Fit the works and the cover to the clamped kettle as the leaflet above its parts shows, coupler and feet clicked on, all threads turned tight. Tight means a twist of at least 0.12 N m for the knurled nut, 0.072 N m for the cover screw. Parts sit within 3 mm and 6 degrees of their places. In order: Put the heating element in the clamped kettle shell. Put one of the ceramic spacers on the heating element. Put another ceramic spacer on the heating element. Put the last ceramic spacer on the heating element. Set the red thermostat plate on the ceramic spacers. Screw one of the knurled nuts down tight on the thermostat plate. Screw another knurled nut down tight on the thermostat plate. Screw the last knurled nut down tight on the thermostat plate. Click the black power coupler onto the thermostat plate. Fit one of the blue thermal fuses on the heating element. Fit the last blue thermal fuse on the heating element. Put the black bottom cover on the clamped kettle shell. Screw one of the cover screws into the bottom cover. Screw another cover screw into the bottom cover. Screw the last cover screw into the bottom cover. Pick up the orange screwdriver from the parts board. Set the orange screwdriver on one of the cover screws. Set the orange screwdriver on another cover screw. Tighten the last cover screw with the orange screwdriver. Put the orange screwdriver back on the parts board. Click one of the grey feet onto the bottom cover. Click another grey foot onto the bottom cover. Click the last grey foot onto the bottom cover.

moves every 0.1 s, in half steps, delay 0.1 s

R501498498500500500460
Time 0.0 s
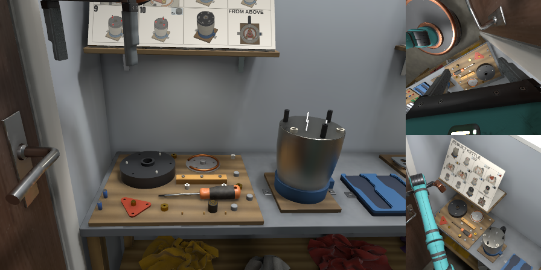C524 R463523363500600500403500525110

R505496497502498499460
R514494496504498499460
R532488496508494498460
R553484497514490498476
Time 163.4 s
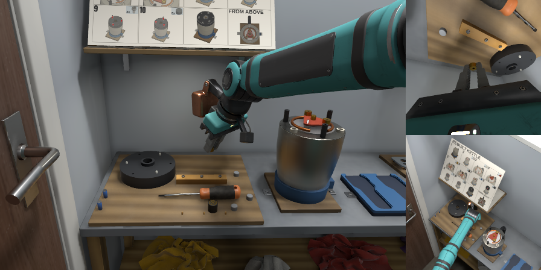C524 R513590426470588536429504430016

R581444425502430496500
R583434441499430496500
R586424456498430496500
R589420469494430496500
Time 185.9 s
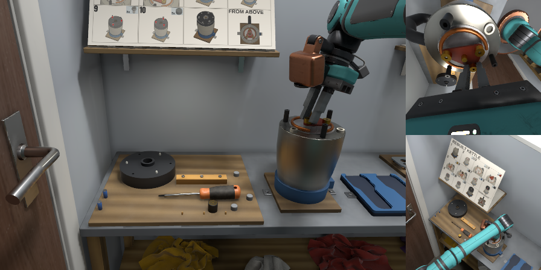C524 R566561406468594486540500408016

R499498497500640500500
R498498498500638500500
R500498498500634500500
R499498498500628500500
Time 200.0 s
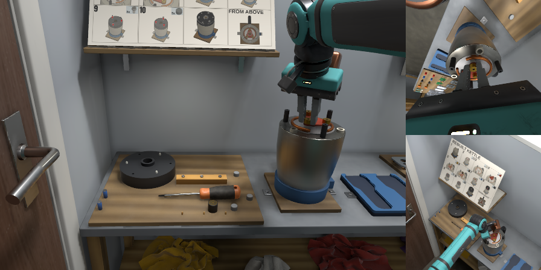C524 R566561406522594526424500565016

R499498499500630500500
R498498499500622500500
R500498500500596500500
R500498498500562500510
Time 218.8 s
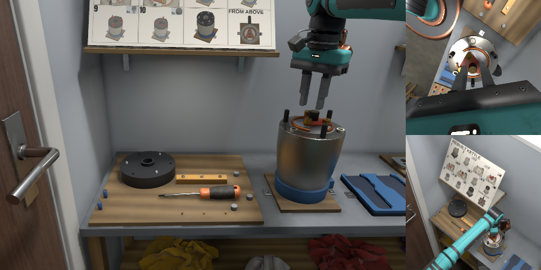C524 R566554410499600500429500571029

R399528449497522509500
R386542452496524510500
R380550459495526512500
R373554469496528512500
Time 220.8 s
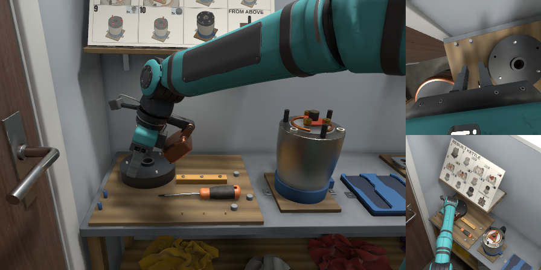C524 R461594399464593499497499600024

R416542499500518512500
R444534499500512508500
R466524500500508506500
R484512499
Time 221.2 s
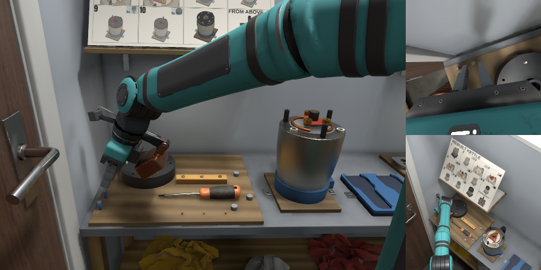C524 R448601399459591503507500600024

hold
R498500498
hold
hold
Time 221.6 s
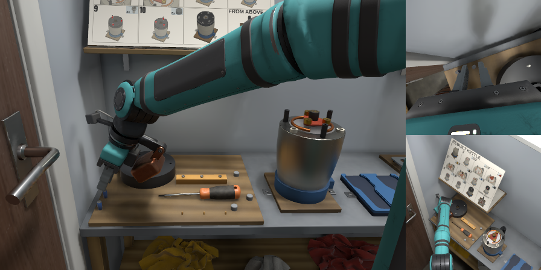C524 R446602399458591503508500600024

R502504498
R502510498
R502520498
R500524498
R500522498
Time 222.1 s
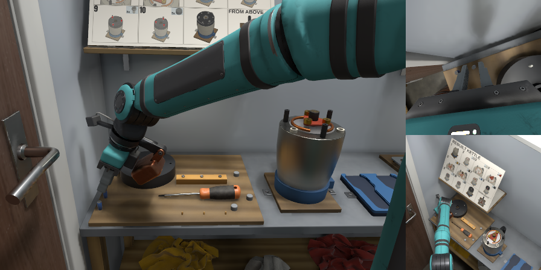C524 R446604399458591503508500600024

R500516498
R502510498
hold
hold
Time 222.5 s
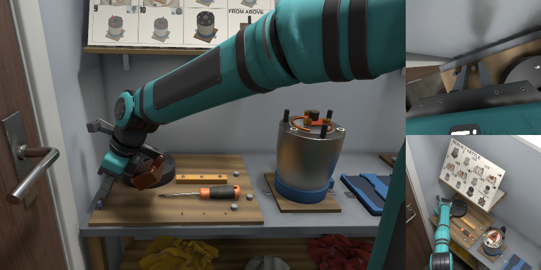C524 R446608399458591503508500600024

R502498498500500500482
hold
hold
hold
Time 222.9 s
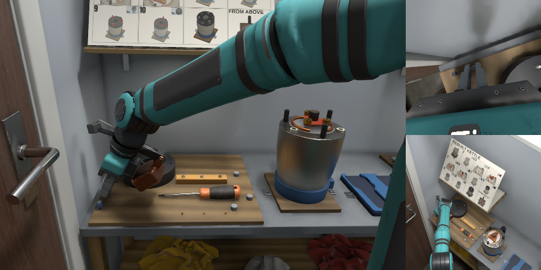C524 R446608399458591503508500600009

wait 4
R502496498
hold
hold
R502488498
R504480498
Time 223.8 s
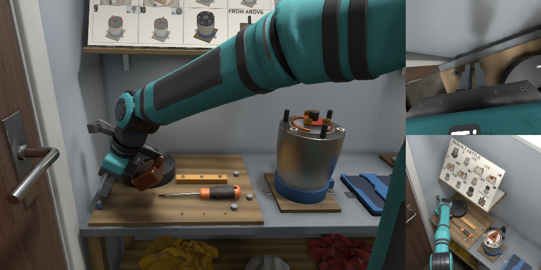C524 R446608399458591503508500600009

R516464499
R534452499
R560442501
R584438501
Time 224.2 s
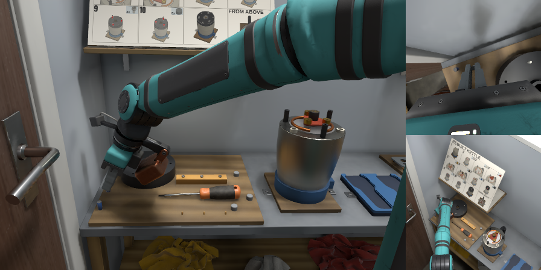C524 R449603399458591503508500600009

R605436504
R617438505
R625440504500500498500
R627442504
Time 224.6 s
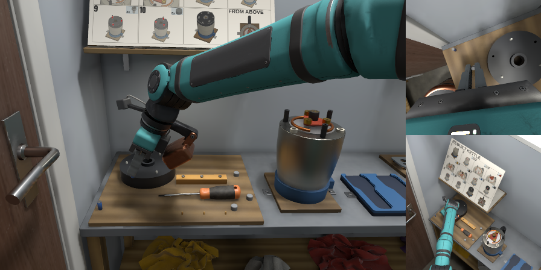C524 R466592400457590503508500600009

R629444504
R629444504
R631444504
R629444504
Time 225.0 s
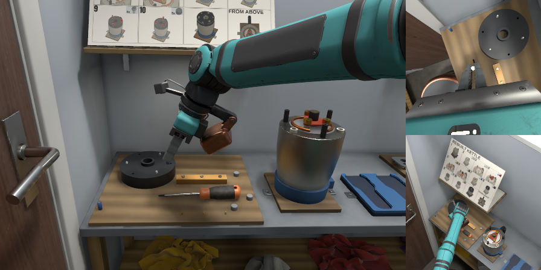C524 R487583401458591503508500600009

R629444506
R629444506
R629444506
R629446504
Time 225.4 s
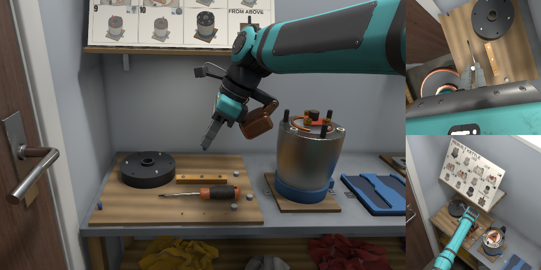C524 R509574402458591503508500600009

R629446504
R629446504
R629448506
R629450506
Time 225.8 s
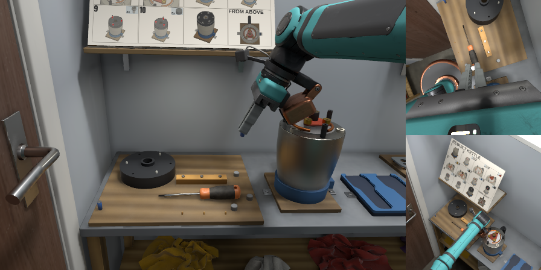C524 R530565402458591503508500600009

R621456504
R609464503
R591476503
R572490502
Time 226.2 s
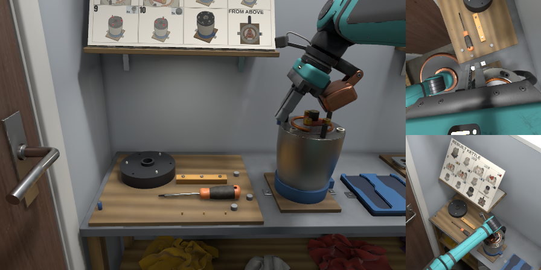C524 R550558403458591503508500600009

R546504500500500500500
R524512500
R508512499
hold
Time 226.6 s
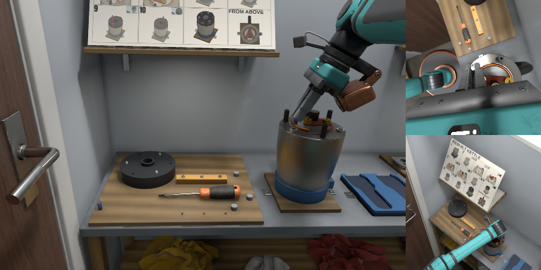C524 R557559404457590503508500600009

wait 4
R498500498
hold
hold
hold
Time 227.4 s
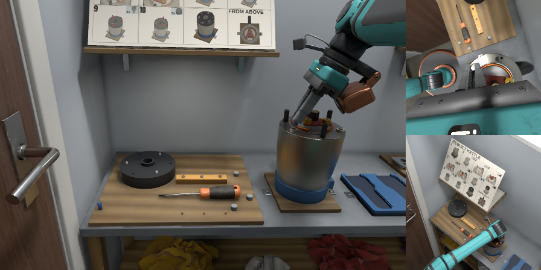C524 R557560404458591503508500600009

R498502498
R498506498
R498510498
R500512498
R500512498
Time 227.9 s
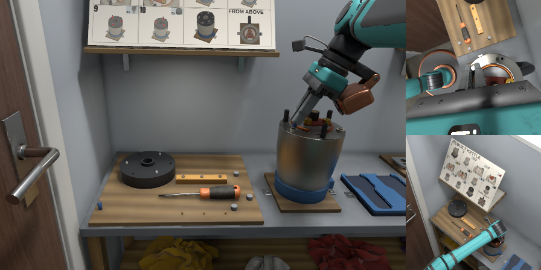C524 R557561404458591503508500600009

R500512498
R500508498
hold
R500500498
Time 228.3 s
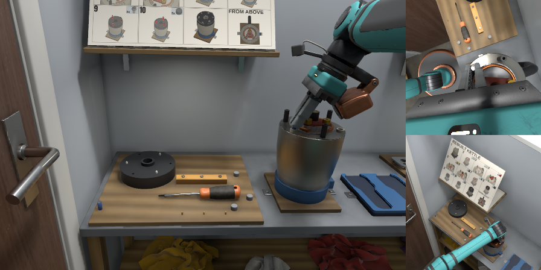C524 R557563404458591503508500600009

hold
hold
R500500498500500500508
hold
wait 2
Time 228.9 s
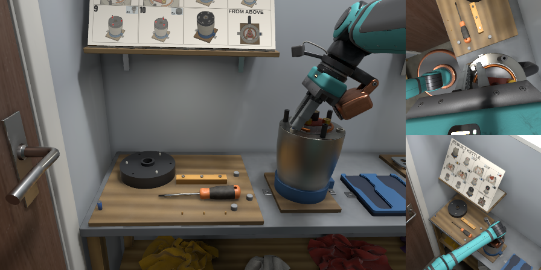C524 R557563404458590503508500600017

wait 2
R500490498
R500482498
R498464498
R496454496
R482458495
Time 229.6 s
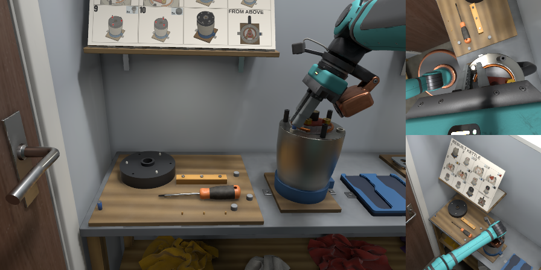C524 R557561404458591503508500600017

R461472493
R437494489500502500500
R416510485500502500508
R398526482
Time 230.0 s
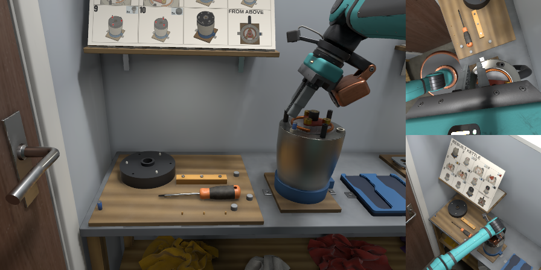C524 R552556403458591503508500600017

R386536480
R378544479500502500500
R376548479
R374548479
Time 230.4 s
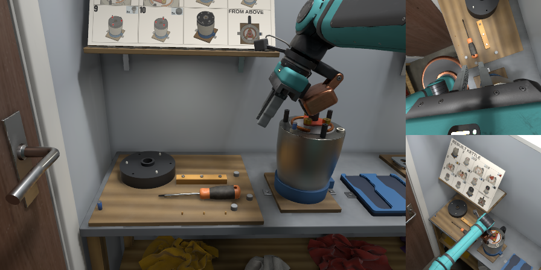C524 R534561400458591503509500600025

R375550480502502502500
R373550478502504502500
R375552478
R373552479
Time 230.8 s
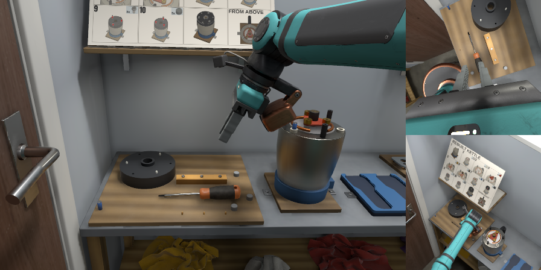C524 R514570397459591505511500599025

R375552480500502502500
R375552478
R375552479500502502500
R375552479500502502500
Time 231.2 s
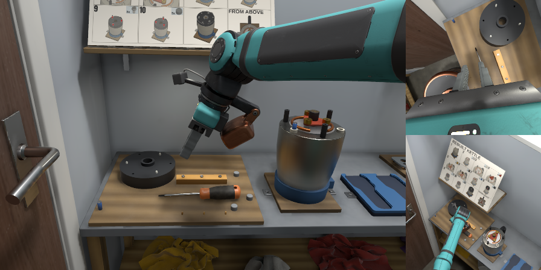C524 R493579394459591505512500599025

R374552479
R376554480500502502500
R378554478
R382556479498502500500
